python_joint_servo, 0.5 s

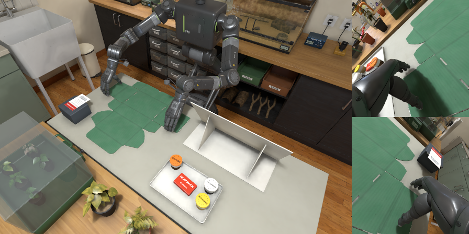R joints 61 33 -48 79 42 -78 33, 618 -232 831, -13 1 -99, 99 -2 -13, 96, tips 15 -12 123, 21 106 124, 4 106 125, -13 107 122, -28 104 102. L joints 57 27 -38 77 34 -82 26, 625 221 833, -12 1 -99, -99 1 12, 96, tips 15 12 123, 21 -106 124, 4 -106 125, -13 -107 122, -28 -104 102. Torso joints 249. Base. Camera 1211 633 1660, -55 -37 -75, -57 82 1
right.servo_j([1.061, 0.571, -0.844, 1.377, 0.727, -1.364, 0.572])
right.gripper.move(0.096)
right.move_thumb(0.015, -0.012, 0.123)
right.move_index(0.021, 0.106, 0.124)
right.move_middle(0.004, 0.106, 0.125)
right.move_ring(-0.013, 0.107, 0.122)
right.move_little(-0.028, 0.104, 0.102)
left.servo_j([0.991, 0.463, -0.665, 1.351, 0.599, -1.427, 0.448])
left.gripper.move(0.096)
left.move_thumb(0.015, 0.012, 0.123)
left.move_index(0.021, -0.106, 0.124)
left.move_middle(0.004, -0.106, 0.125)
left.move_ring(-0.013, -0.107, 0.122)
left.move_little(-0.028, -0.104, 0.102)
torso.move(0.249)
base.move(0.000, 0.000, 0.000)

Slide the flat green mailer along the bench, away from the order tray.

right.servo_j([1.044, 0.569, -0.847, 1.370, 0.717, -1.344, 0.573])
left.servo_j([0.976, 0.460, -0.668, 1.338, 0.591, -1.403, 0.445])
